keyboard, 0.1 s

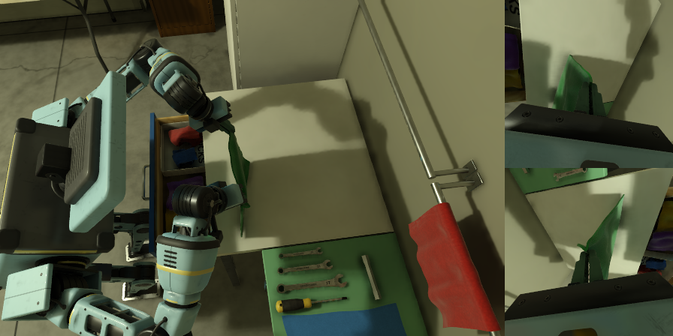R -40 852 329, 44 84 34, -85 50 -14, 4. L -76 845 549, 49 87 8, 86 -50 14, 3. Base. Camera 1212, -1 90 45, 100 1 0

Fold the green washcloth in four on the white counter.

R> a11 r3 s2 j2 L> a11 r3 s1 j2 x2
